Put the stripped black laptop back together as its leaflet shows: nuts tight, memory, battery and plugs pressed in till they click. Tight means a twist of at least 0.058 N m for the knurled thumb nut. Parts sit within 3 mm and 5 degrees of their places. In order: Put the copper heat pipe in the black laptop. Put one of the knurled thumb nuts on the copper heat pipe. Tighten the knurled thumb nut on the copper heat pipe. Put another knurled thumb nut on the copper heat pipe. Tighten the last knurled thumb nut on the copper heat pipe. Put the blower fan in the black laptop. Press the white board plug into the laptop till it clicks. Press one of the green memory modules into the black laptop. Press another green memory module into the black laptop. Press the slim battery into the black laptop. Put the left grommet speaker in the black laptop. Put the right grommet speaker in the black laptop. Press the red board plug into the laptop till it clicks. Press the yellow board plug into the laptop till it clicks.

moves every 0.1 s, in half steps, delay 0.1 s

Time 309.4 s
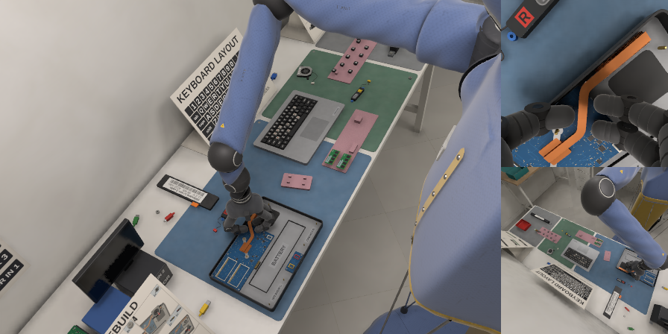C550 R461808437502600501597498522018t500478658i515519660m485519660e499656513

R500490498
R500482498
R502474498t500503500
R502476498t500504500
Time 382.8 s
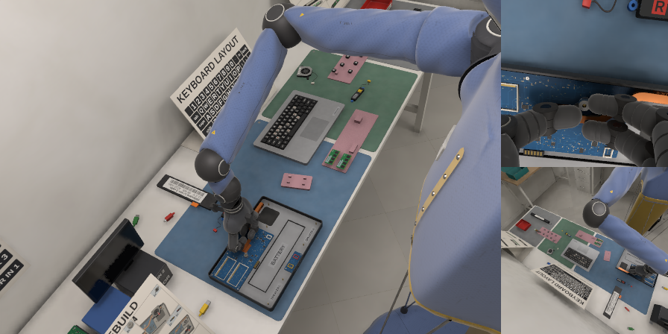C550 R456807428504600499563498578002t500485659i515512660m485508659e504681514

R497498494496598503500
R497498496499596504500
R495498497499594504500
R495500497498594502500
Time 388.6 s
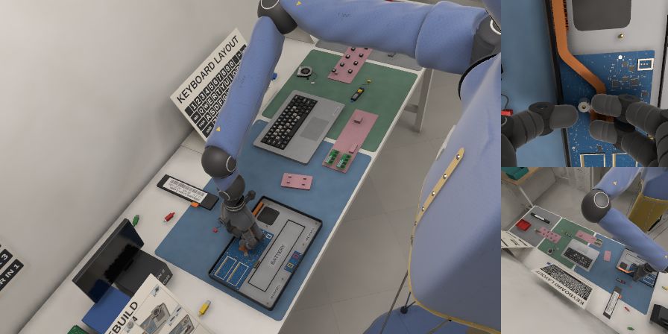C550 R454806428496600497587502451012t500482659i515516660m485516660e500666514

R508498498500404500500
R506496499502406498500
R506496499502404498500e482466481
R506496499502402498500
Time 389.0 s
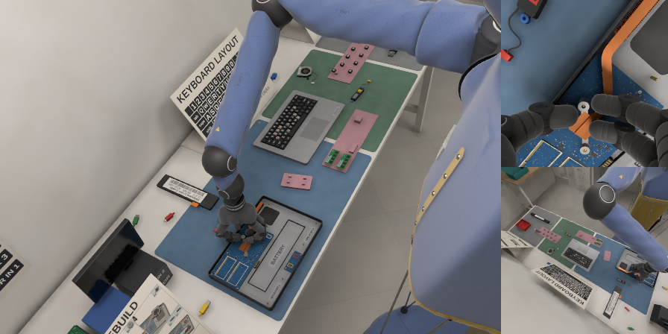C550 R455807428500600496597501522012t500482659i515516660m485516660e496658510

R506498501502400498500e474462470
R504498501504400497500
R502496502504398497500
R505496503506398497500e468456449
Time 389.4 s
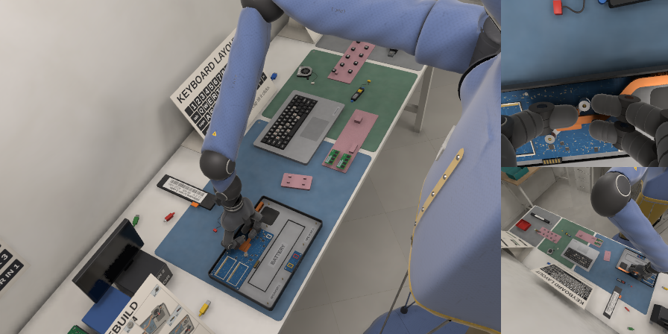C550 R456807429504600499554498584012t500482659i515516660m485516660e491649502

R503496504506396497500
R500498502506396499500
R500498502506396501500
R501496504507396503500e478454451
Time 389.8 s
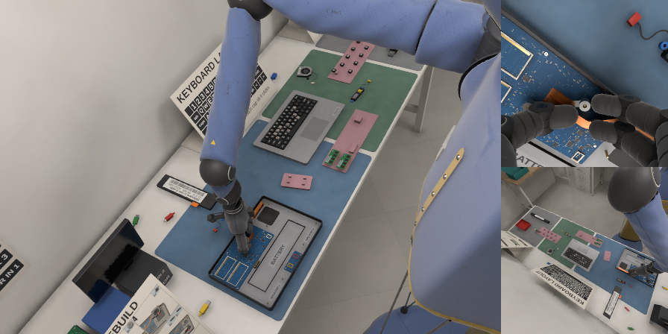C550 R456807430504600506487495599012t500482659i515516660m485516660e486641493

R501496504505398503500
R498496502504412501500e495482487
R498496500502432502500e508516519
R500500500500460500500e515530538
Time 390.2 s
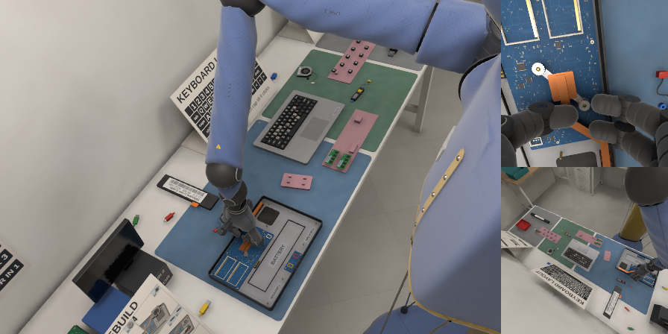C550 R455806431496600509422492562012t500482659i515516660m485516660e483634487

R500502502500484500500e512534530
R502502498
hold
hold
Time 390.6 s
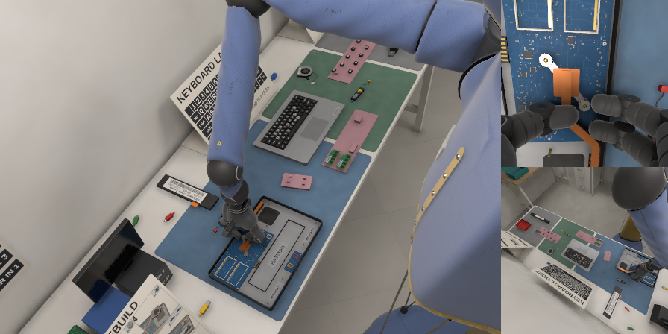C550 R455807432496600508417492556011t500482658i515516660m485516660e485638491

hold
Rt500501500i500499499m500499500
Rt500505500i500495500m500495500
hold
Rt500504500i500495500m500495500
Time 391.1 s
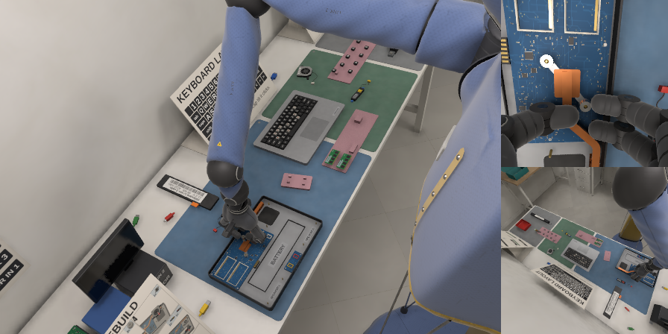C550 R455807431496600508417492556009t500483658i515515660m485515660e485638491

Rt500499500i500500499m500495500
Ri500498499m500500499
Rt500501499i500497498m500500499
Rt500503499i500496499m500500499
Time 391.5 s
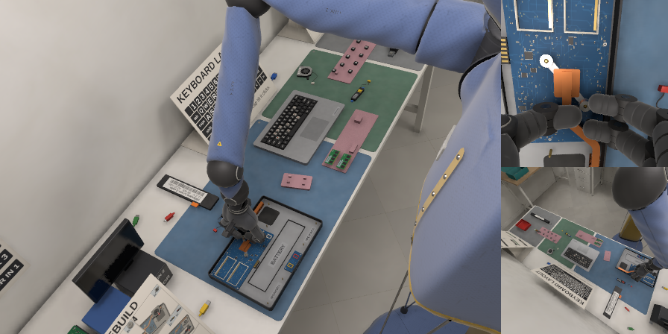C550 R455807431496600508418492556003t500486658i515513661m485510659e485638491

hold
Rt500502499i500497499
hold
R502498498500514500500e510530522
R502500498500536500500e518554539
R504500497500560498500t500502499i500496498m500499500
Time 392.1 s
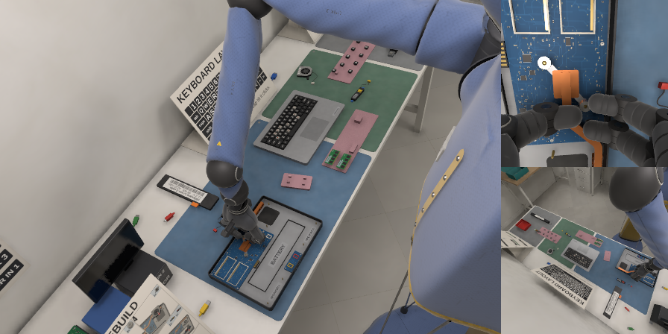C550 R455807431497600509425492566003t500486658i515513661m485509659e487643495

R503500495498584498500
R503500493498596498500t500503499i500496498
R503500493496602499500
R501500494494604499500
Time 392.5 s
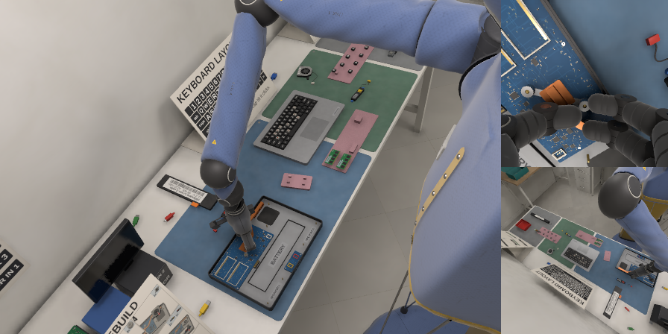C550 R456807430504600506486494599003t500485659i515513661m485509659e490653501

R501500494494604501500
R499500494496604501500
R499500494496604503500e532542539
R497500496496604503500
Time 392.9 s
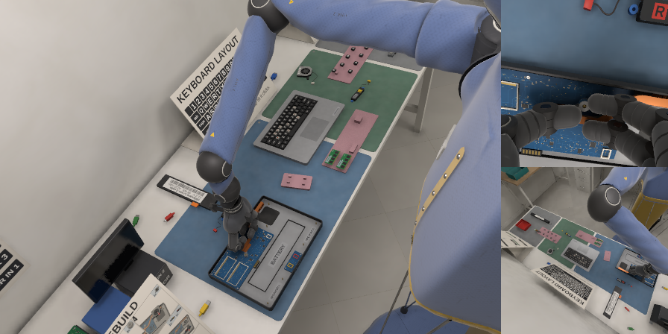C550 R456807429504600499561498579003t500485659i515513660m485509659e496663509

R497500496496602503500
R497500496497600505500t500504498
R498500498499596504500e525536522
R498500498498594502500
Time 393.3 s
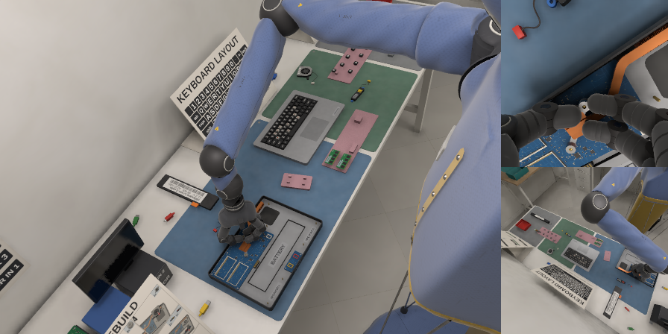C550 R455807428499600496599501516003t500485659i515512660m485509659e502671515

R498500498498596500500
R498500500500594500500e509522504
R498500500500590500500i500497499e499508496
R498500500500586500500
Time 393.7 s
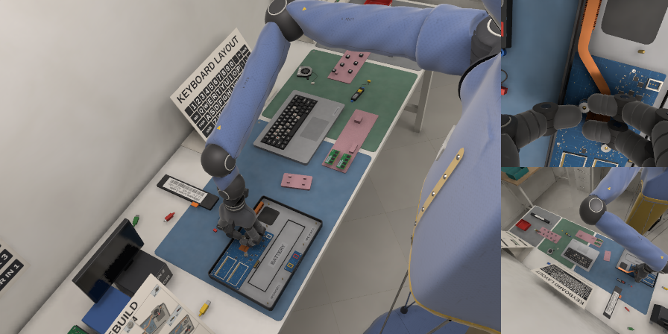C550 R454807428496600497585501447002t500485659i515512660m485509659e504676516

R498498500498586498500
R498500502496592499500e516530509
R499500504494596503500
R501498504494596509500
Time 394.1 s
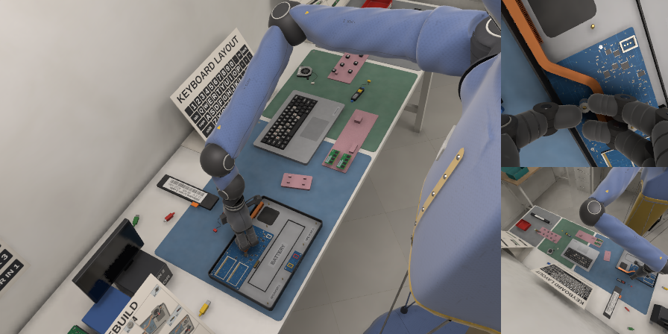C550 R453807429496600498540500408002t500486659i515513661m485509659e506680517

R503498504494594511500
R502500502496592509500e518530507
R500500502497590505500
R498500502497588505500
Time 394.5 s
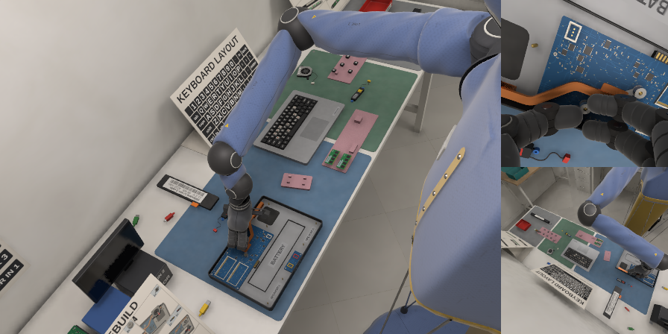C550 R453807430488599500470496405001t500487659i515512660m485509659e512687520

R500500502497588505500e500524490
R500500502496588503500
R501500504496590503500
R503500504496590501500e495518487
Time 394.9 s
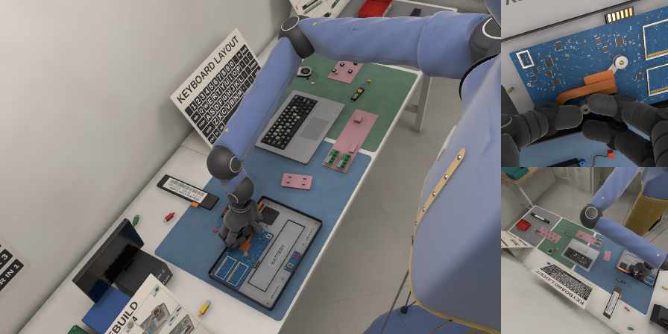C550 R454807431488599506412493453001t500487658i515512660m485509659e511694518

R503500504492594500500
R505500503490592500500e511516504
R505500503492576502500e496486503
R504500501496554501500e482460500
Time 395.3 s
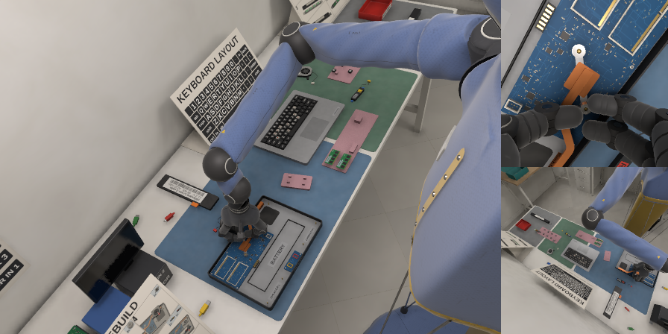C550 R455807431492600506402492517001t500487658i515512660m485509659e511695517

R502500502500528500500
hold
hold
Ri500498500
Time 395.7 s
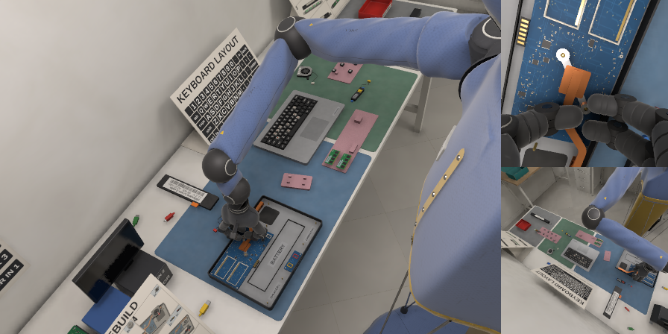C550 R455807431493600507405492530001t500487658i515512660m485509659e509692516

Rt500501500i500499500
Rt500499500i500501500m500501500
Rt500497500i500503500m500503500
Rt500496500i500504500m500504500
Rt500496500i500504500m500504500
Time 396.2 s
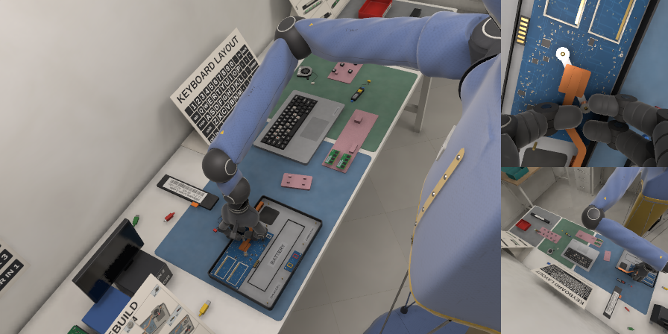C550 R455807432493600507405492530005t500485658i515515660m485511659e509691516

R502498498t500496501
Rt500496501
hold
R501496496t500497501e496488501
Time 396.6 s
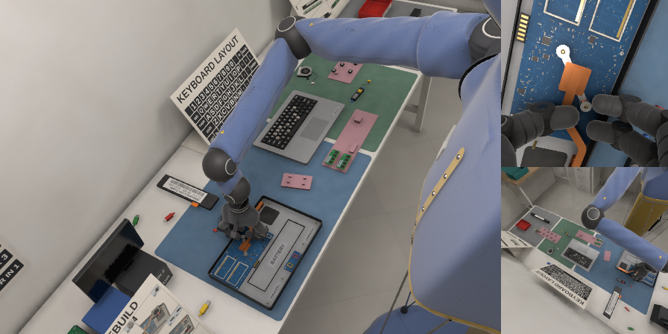C550 R455807432493600507405492529010t500483657i515517660m485513659e509691516

R502496498500494502500t500497502e490468502
R498496500502474500500t500499501m500501500e489460504
R498494500504450499500t500500501m500502500
R498496498508426498500t500501500e492476500
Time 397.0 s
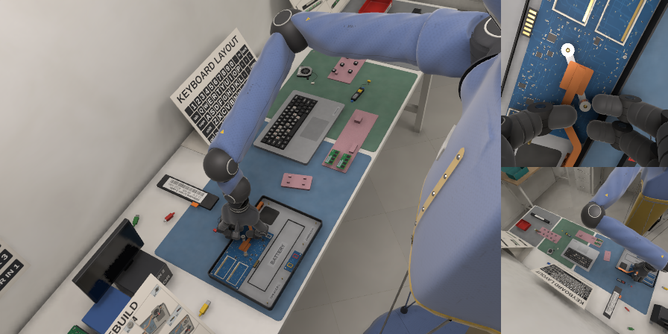C550 R454807432492599507401491509013t500480659i515517660m485514659e507684516

R495496497512408500500m500502501
R495496495510406500500t500501500e492472500
R497496493506410499500i500499500
R497496494504412499500e504476509
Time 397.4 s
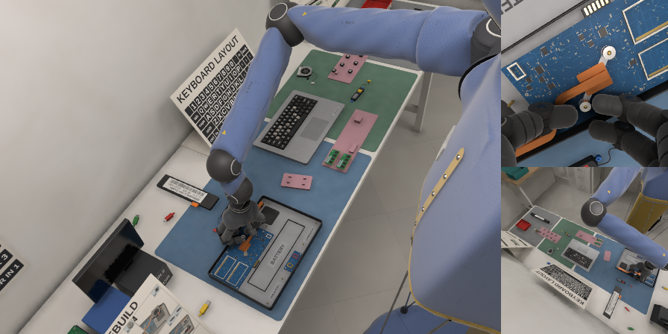C550 R453807431488599507414493450012t500481659i515517660m485516660e505680516

R499498496504416497500m500501500e509486513
R499496496504420497500
R499498494504420497500
R499498494503416495500
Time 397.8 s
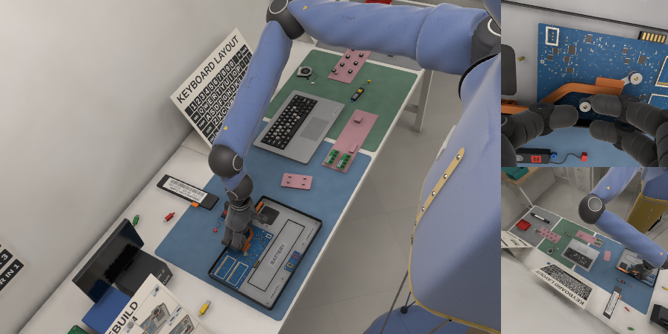C550 R453806431487599501461496408012t500482659i515516660m485516660e505675518

R501498494505412493500
R500496492506408491500
R500498492506406491500e473464477
R500498492505404495500
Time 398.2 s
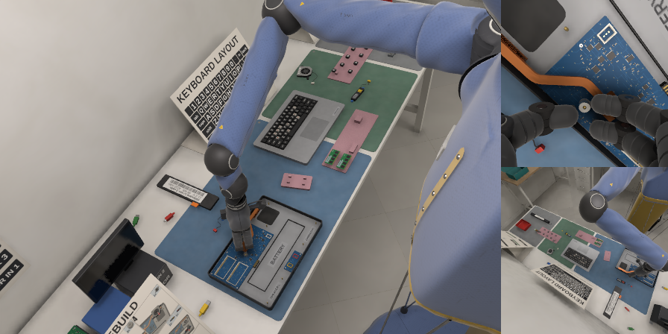C550 R453807429494600498528500404012t500482659i515516660m485517660e503670516

R505496493504404499500
R507498495504404501500e485468487
R507498497502404502500e488464490
R506496497500404500500e490464492
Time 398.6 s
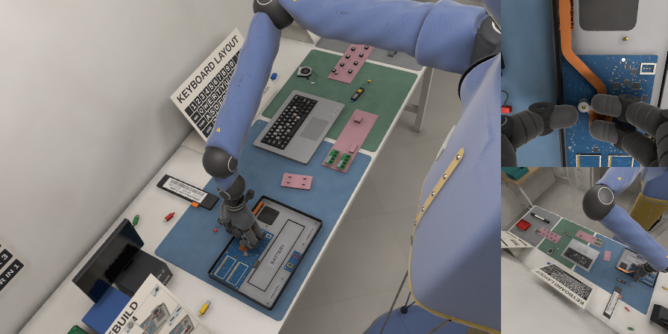C550 R454807429496600497590502457012t500482659i515516660m485517660e498660511

R506496497500404500500
R506498497502402500500
R508498498502402498500e479464474
R506496501501402496500e475458466
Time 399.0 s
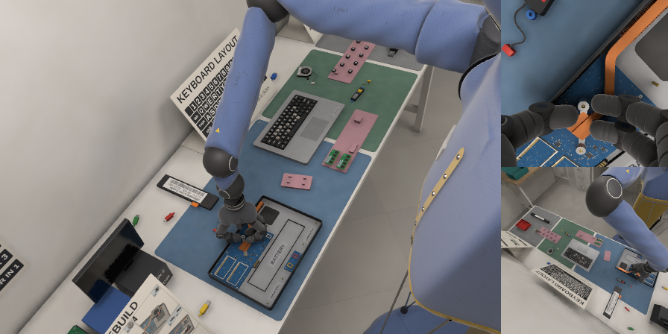C550 R455807428500600496595501530012t500482659i515516660m485517660e494652507

R504496501504400497500
R502498502504400497500
R504498501506400497500
R502496502506396499500e468454441
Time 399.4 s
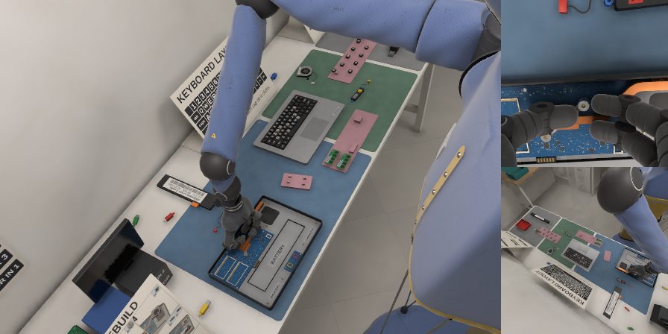C550 R456807429505600500556498583012t500482659i515516660m485517660e489645500

R503498504506394499500
R501496504506394499500
R501494504506396501500e476458441
R501498504506398501500
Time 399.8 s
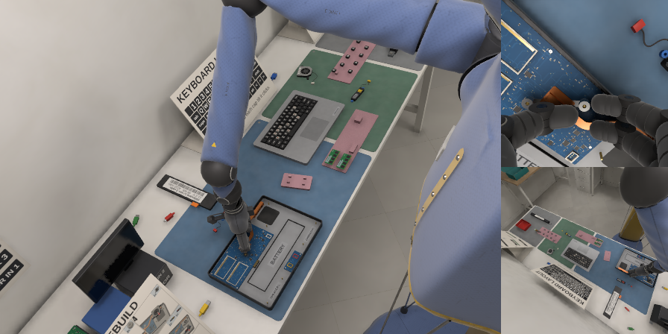C550 R456807431502600507469494595012t500482659i515516660m485517660e482632484

R498498502504402501500
R498496500502420502500e504506511
R500498500500442502500e519536553
R500502502500470502500e519544553
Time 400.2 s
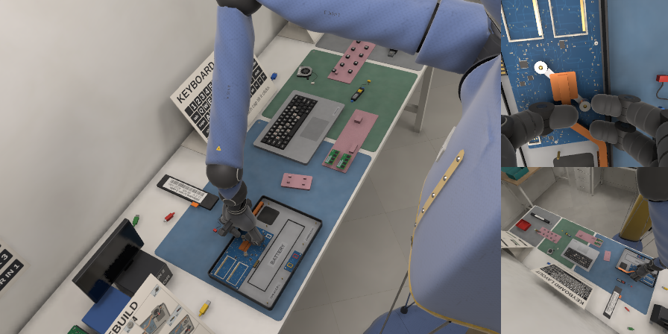C550 R455806431496600509423492563012t500482659i515516660m485517660e481629480

R500502500
Re502518508
hold
hold
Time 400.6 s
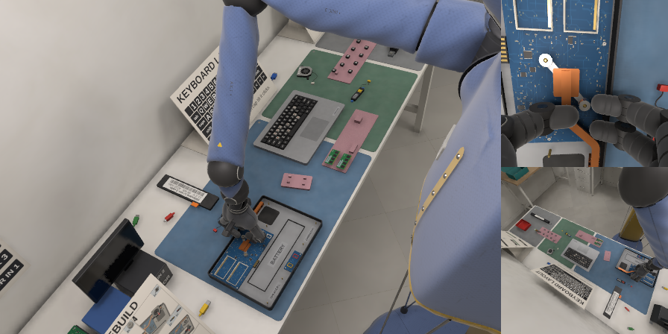C550 R455807432495600508418491556011t500482658i515516660m485517660e483635488

hold
Rt500504501i500495500m500495500
hold
Rt500504501i500495500m500495500
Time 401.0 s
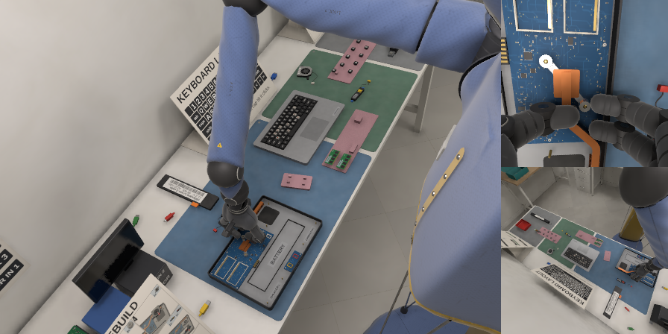C550 R455807432495600508418491556005t500485658i515513660m485514660e483635488

Rt500503500i500498500m500495500
Rt500498500i500499499m500495500
Rt500499500i500498499m500500499
Rt500501499i500497498m500500499
